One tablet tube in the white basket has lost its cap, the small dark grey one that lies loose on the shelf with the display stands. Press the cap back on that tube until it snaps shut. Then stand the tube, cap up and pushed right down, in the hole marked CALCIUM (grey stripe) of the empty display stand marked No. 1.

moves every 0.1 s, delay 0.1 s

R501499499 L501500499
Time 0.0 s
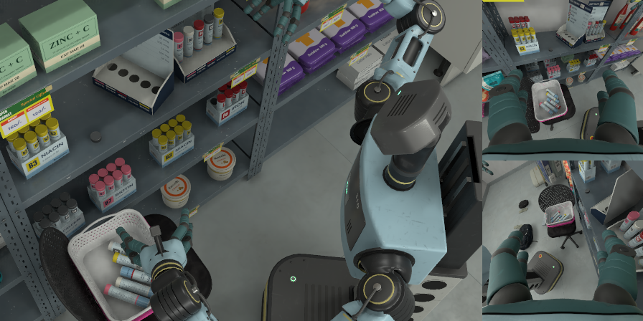C558 R542796533445562444450529582112t519434631i519566631m481566631r481434631e639793539 L484801392478548585595490531112t519566631i519434631m481434631r481566631e548823318

R501501499 L501501499
R501505499e499505500 L501505499e500505500
R501511499e499511500 L501510499e500511500
R501517499e499519500 L501518499e499519501
R501523499e499525501 L501524499e499525501
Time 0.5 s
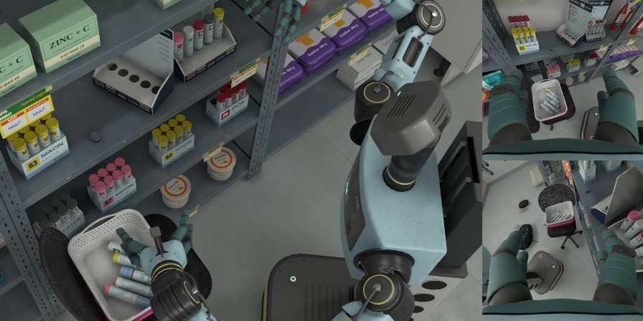C558 R542798533445562444450529582112t519434631i519566631m481566631r481434631e639794539 L484802392478549585595490531112t519566631i519434631m481434631r481566631e549824318

R501530499e500529500 L501530499e501530500
R501534499e501530499 L501534499e502532499
R501535499e501531499 L501535499e502533499
R501534499e501531500 L501535500e501533499
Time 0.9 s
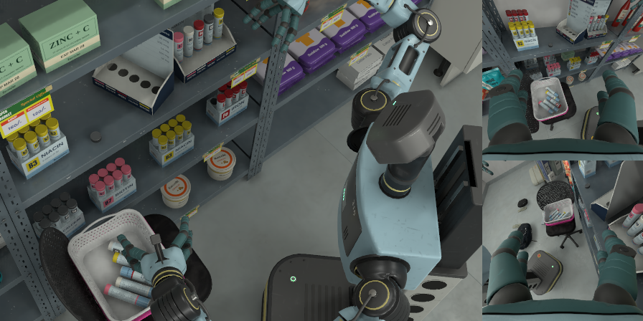C558 R542806532445562444450529582112t519434631i519566631m481566631r481434631e639802539 L484810392478549585595490531112t519566631i519434631m481434631r481566631e549832318

R501532500e500532500 L501532500e500532500
R501531500e500532500 L501531500e500532501
R501529500e499530500 L501528499e499530501
R501530499e500530500 L501530499e500531500
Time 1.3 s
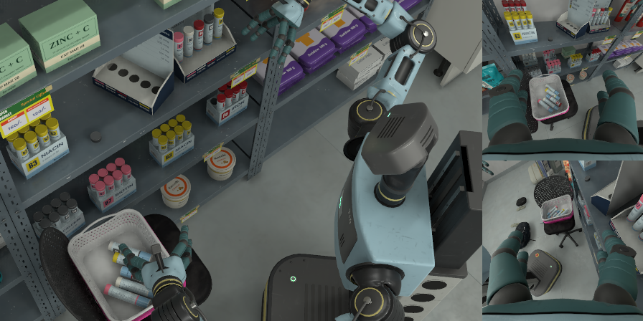C558 R542818533445562444450529582112t519434631i519566631m481566631r481434631e639814538 L484822392478549585595490531112t519566631i519434631m481434631r481566631e549845318

R501530499e500531500 L501531499e500531500
R501531499e500531500 L501531499e500531500
R501530499e500531500 L501531499e500531500
R501529499e499531500 L501529499e500531500
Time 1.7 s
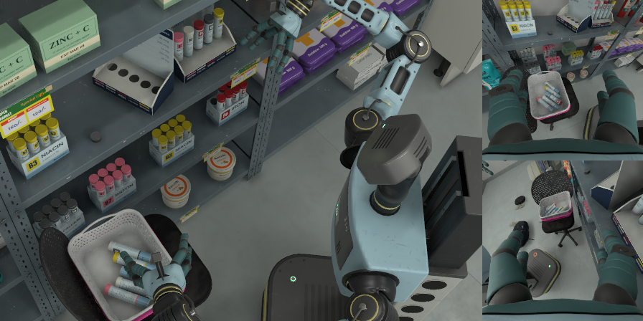C558 R542827533445562444450529582112t519434631i519566631m481566631r481434631e639823538 L484832392478549585595490531112t519566631i519434631m481434631r481566631e549854318

R501530499e499532501 L501530499e500531500
R501529499e499531501 L501529500e499530501
R501529499e499530501 L501529500e500530501
R501527499e500528500 L501528500e500528500
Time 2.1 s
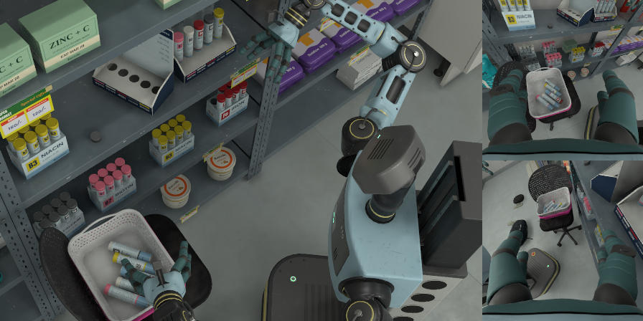C558 R542837532445562444450529582112t519434631i519566631m481566631r481434631e639833538 L484841392478549585595490531112t519566631i519434631m481434631r481566631e549864318

R501527499e500528500 L501528499e500528500
R501527500e500528500 L501528499e500528500
R501525500e499528501 L501525499e499527501
R501521500e497526501 L501520499e497524502
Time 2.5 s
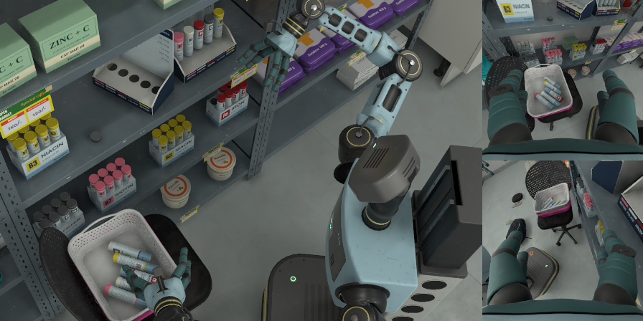C558 R543845532445562444450529582112t519434631i519566631m481566631r481434631e639842538 L484850392478549585595490531112t519566631i519434631m481434631r481566631e549872318

R501514499e497520501 L501514499e497518502
Le498510501
hold
hold
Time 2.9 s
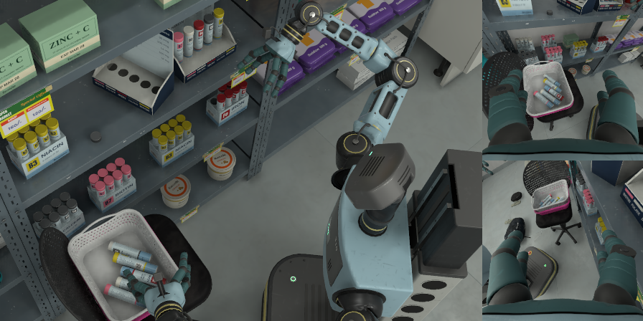C558 R543850533445562444450529582112t519434631i519566631m481566631r481434631e639846539 L484854392478549585595490531112t519566631i519434631m481434631r481566631e548877319

hold
R497502497499499500500t500509500i500491500m500491500r500509500 L500500500
R492505493497499499500t500512500i500488500m500488500r500512500
R484509486494498498500t500511500i500489500m500489500r500511500
R476514480492497497500t500511499i500490499m500490499r500510499
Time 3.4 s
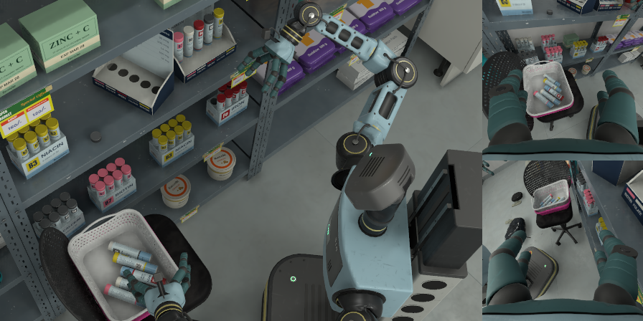C558 R541851531445561443450531581097t519444631i519557632m481557632r481443632e637846539 L484854392478549585595490531112t519566631i519434631m481434631r481566631e548877319

R466519473489496496500t500511500i500489500m500489500r500511500 L501500499
R459524467487495496500t500511500i500489500m500489500r500511500
R452527463486496495500t500512500i500488500m500488500r500512500
R449530460486497495500t500512500i500489500m500489500r500511500
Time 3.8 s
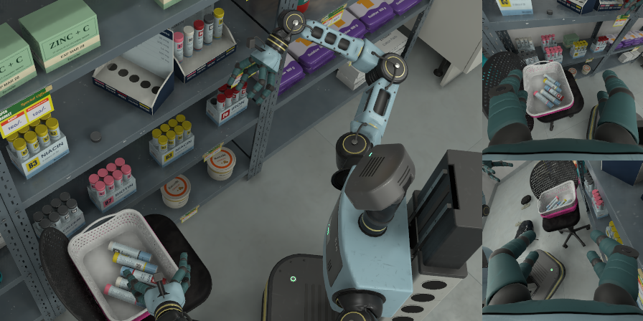C558 R533855524450558435448540575075t519455631i519547631m481547631r481453631e631847542 L484854392478549584595490531112t519566631i519434631m481434631r481566631e548877319

R446531459487498495500t500512500i500489500m500489500r500511500
R446532459488499495500t500512500i500489500m500489500r500511500
R445531459490501495500t500512500i500488500m500488500r500512500
R446532458492503495500t500505500i500488500m500488500r500512500
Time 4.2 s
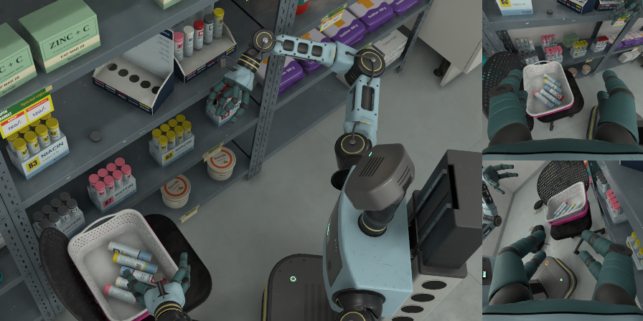C558 R515866510456550425449555566044t519472631i519532631m481532631r481468631e612852547 L484854392478549584595490531112t519566631i519434631m481434631r481566631e549877318

R446531458494504495500t500505500i500494500m500494500r500506500
R447532457495505495500i500494500m500494500r500506500
R448531456497507495500t500506499i500494498m500494498r500506498
R448532455499508494500t500501500i500498500m500498500r500502500
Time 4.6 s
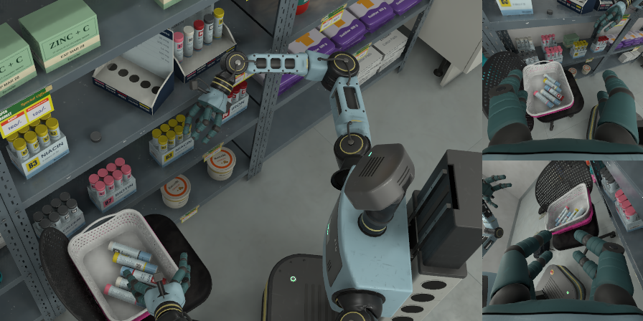C558 R498876497457547423455562564029t519478631i519523631m481523631r481477631e596858547 L484854392478549584595490531112t519566631i519434631m481434631r481566631e549877318

R449531454501510494500
R451531453503510493500
R452531452505512492500t500499500e448510480
R454531451508513492500e446503476
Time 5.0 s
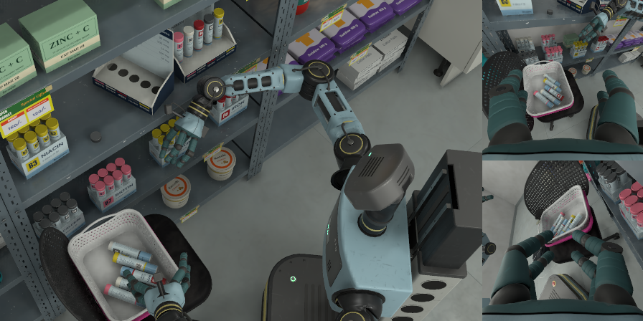C558 R485885485455550426464565567027t519479631i519522631m481522631r481478631e584863544 L484854392478549584595490531112t519566631i519434631m481434631r481566631e549877318

R456531450510514491500
R459530450512515490500
R462529452514515489500
R466527454516515488500
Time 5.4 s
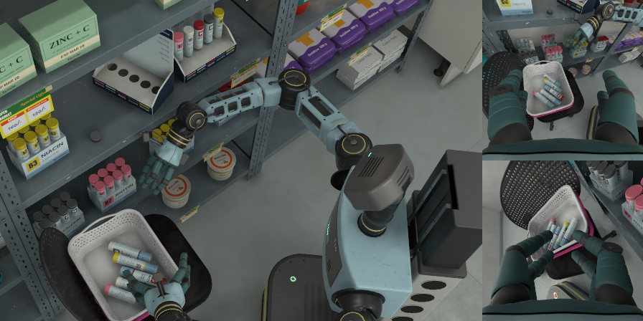C558 R471895469452561437480562576027t519479631i519522631m481522631r481478631e568864535 L484855392478549584595490531112t519566631i519434631m481434631r481566631e549877318

R470524458518515488500
R474522461519516488500
R477520466519515488500
R481519470519515487500
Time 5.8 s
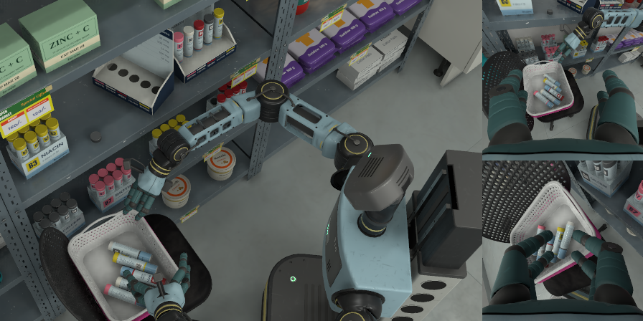C558 R461905454454579459502547588027t519479631i519522631m481522631r481478631e549860517 L484855392478549584595490531112t519566631i519434631m481434631r481566631e549877318

R484518474519514487500
R487518477518513488500
R490517480516511490500
R492515484513508492500
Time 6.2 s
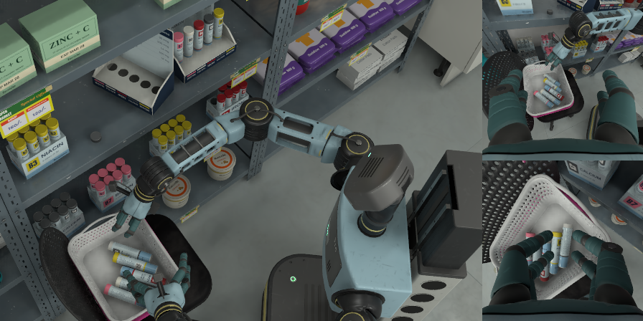C558 R456912446461590482520528594027t519479631i519522631m481522631r481478631e540857497 L484855392478549585595490531112t519566631i519434631m481434631r481566631e549877318

R495512488509506494500
R497510492506504496500
R499507495
hold
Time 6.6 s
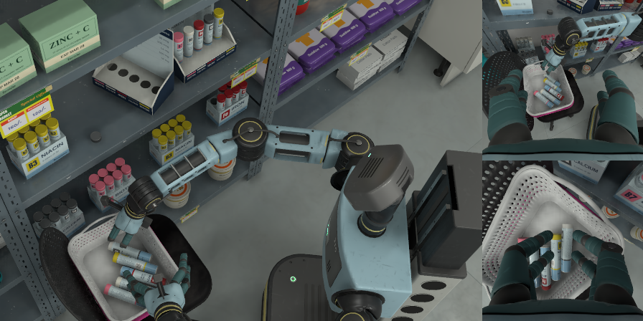C558 R454916443467594493527517595027t519479631i519522631m481522631r481478631e538858486 L484855392478549585595490531112t519566631i519434631m481434631r481566631e549877318

hold
hold
hold
hold
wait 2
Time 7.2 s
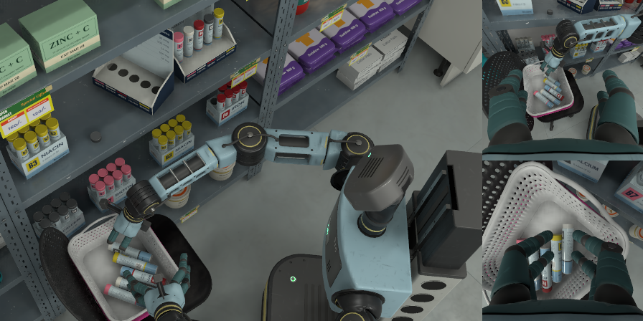C558 R454917442467594494528516595027t519479631i519522631m481522631r481478631e538858485 L484855392478548585595490531112t519566631i519434631m481434631r481566631e549877318

hold
R502499501
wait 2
R501499501
hold
R501499501
hold
R501500501
R501505501
R502511502
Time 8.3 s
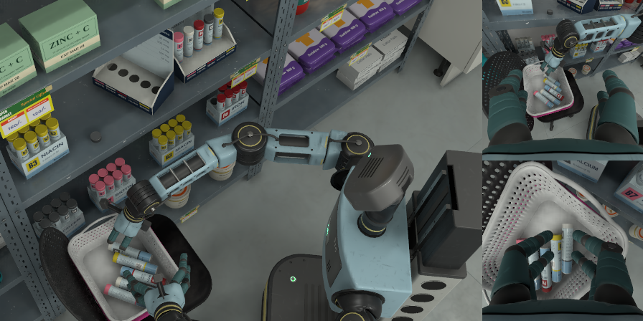C558 R454917442467594494528516595027t519479631i519522631m481522631r481478631e538858485 L484855392478548585595490531112t519566631i519434631m481434631r481566631e549877318

R502522502500501500500
R502530503
R501534503
R500532502500501501500
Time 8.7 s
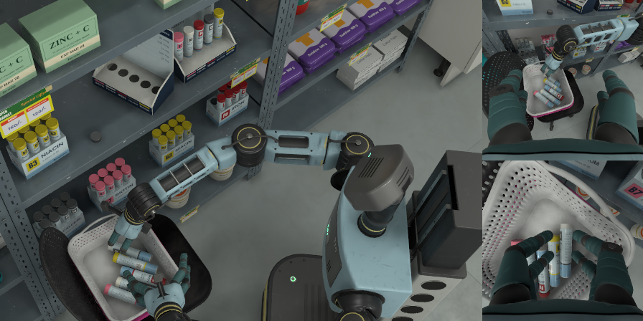C558 R454923443467594494528516595027t519479631i519522631m481522631r481478631e538862484 L484855392478548585595490531112t519566631i519434631m481434631r481566631e549877318

R498526502
R498520501
R498515502
R498517503r500498501
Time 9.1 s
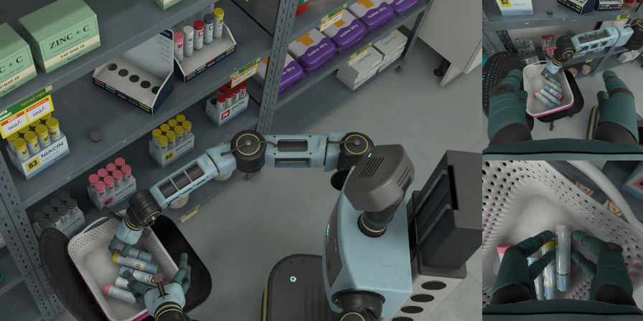C558 R453930443466594494529516594027t519479631i519522631m481522631r481480630e538865483 L485854392478548585595490531112t519566631i519434631m481434631r481566631e549877318

R498516503r500495502
R499506503r500496501
hold
Rr500499500
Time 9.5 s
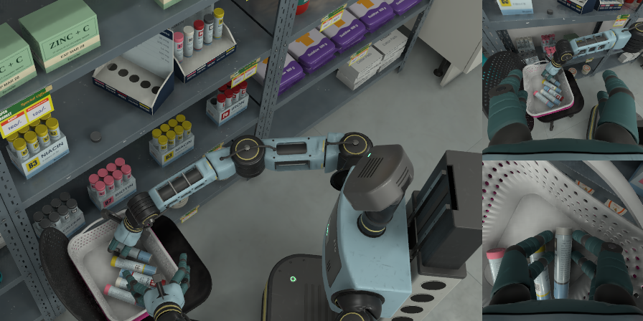C558 R453934444467594495529516594027t519479631i519522631m481521631r481478631e538867481 L484855392478548585595490531112t519566631i519434631m481434631r481566631e549877318

R501500501500500500500m500501500r500501500
R501500501
hold
Rm500502501
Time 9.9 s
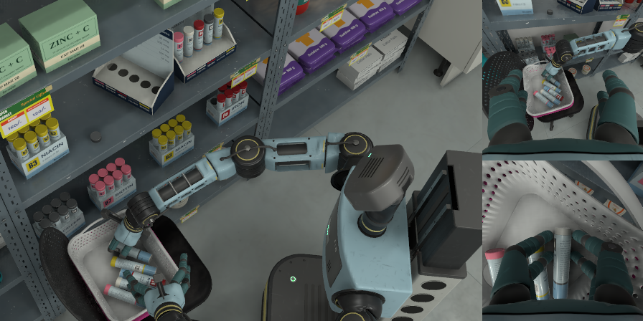C558 R453934444467594495529515594027t519479631i519522631m481520631r481478631e538867481 L484855392478548585595490531112t519566631i519434631m481434631r481566631e549877318

hold
Ri500499500m500501501r500508500
Rr500513496
Rm500494501r500513496
Rm500490498r500513496
Ri500499499r500513495
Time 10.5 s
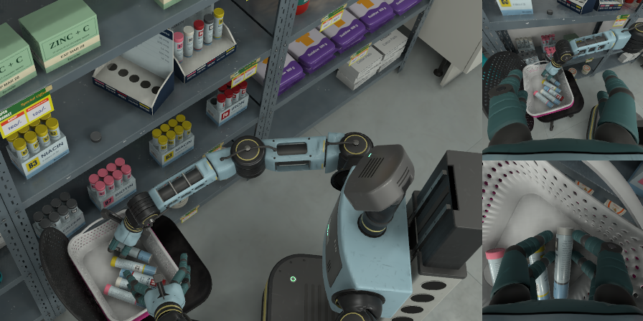C558 R453934444467594495529515594027t519479631i519522632m481521632r481482631e538867481 L484854392478548585595490531112t519566631i519434631m481434631r481566631e549877318

hold
hold
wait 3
R501496501m500491498 L500502505502500499500t500488500i500512500m500512500r500488500
R501490502500500501500 L500506509504500498500
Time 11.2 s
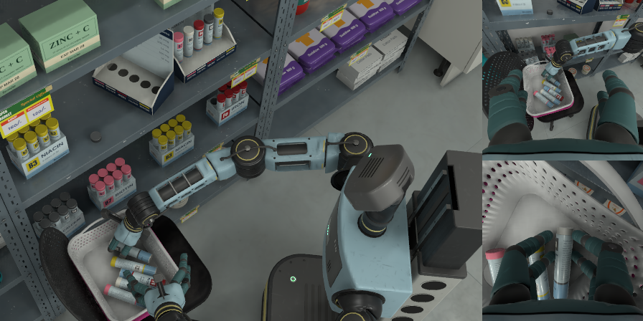C558 R453934444467594495529515594027t519479631i519521631m481520632r481482631e538867481 L484855392478548585595490531112t519566631i519434631m481434631r481566631e549877318

R501479503500499503500 L499512517507500496500t500489500i500511500m500511500r500489500
R501468504501498506500i500499500 L499517525510500495500t500489499i500511499m500511499r500489499
R501457506501497509500i500499501 L498523535514500492500t500489500i500511500m500511500r500489500
R501449507501496513500m500489497r500511496 L497528542518500489500t500489500i500511500m500511500r500489500
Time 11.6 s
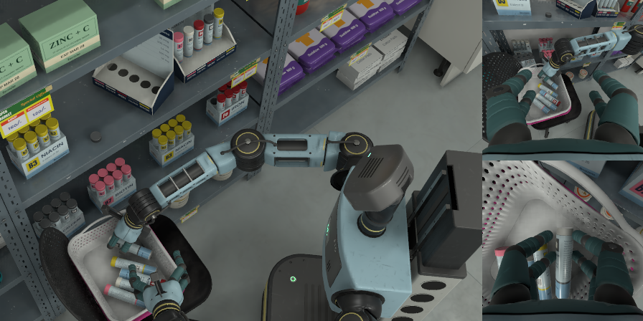C558 R452928445463593495528516595027t519479631i519521631m481521632r481483630e538865484 L484858397480543588594484529084t519549631i519449631m481449631r481551631e549880320

R501444509500495516500 L496532547520500487500t500498500i500504500m500504500r500496500
R502442511500494519500i500498500 L496533550521501485500t500490500i500516500m500516500r500484500
R504442513499493521500 L495533550520501484500t500496500i500504500m500504500r500496500
R506443513499492522500 L493532549520502483500t500498500
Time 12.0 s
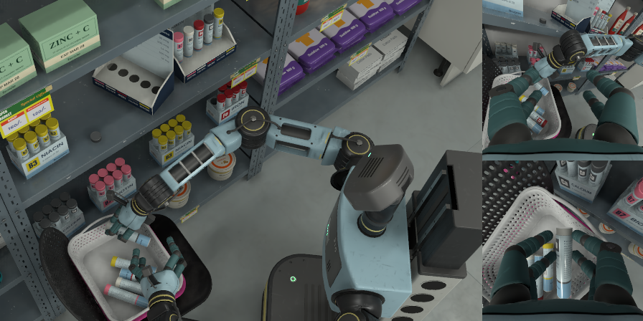C558 R452911448448585493520520596026t519479631i519521632m481521632r481483630e540857497 L482867411485526596591466523062t519539631i519461632m481461632r481539632e549890327

R509444514497491523500 L492529548520503482500t500501500i500498500m500498500r500502500
R512444514496491522500 L491527546519504482500
R516444514494490521500e529486544 L491524543519504482500
R520445514493489520500 L491521541518505482500
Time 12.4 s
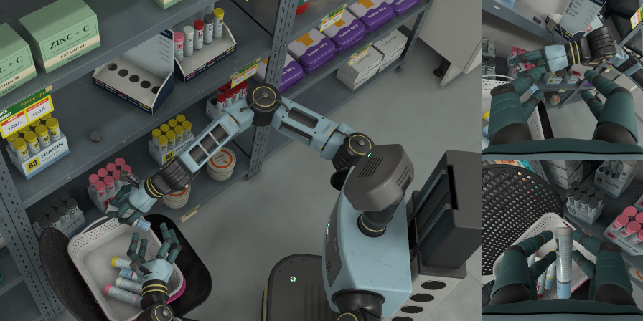C558 R454892452428568484504527596026t519479631i519521632m481521632r481483630e548850515 L478877428493504600582443508062t519539631i519461631m481461631r481539631e548899342

R522447514493487519500 L491517537518505482500
R523451514492486517500 L491513534517506483500
R521457513492487514500 L493510530515506485500
R519464511493488511500 L495507525513505487500
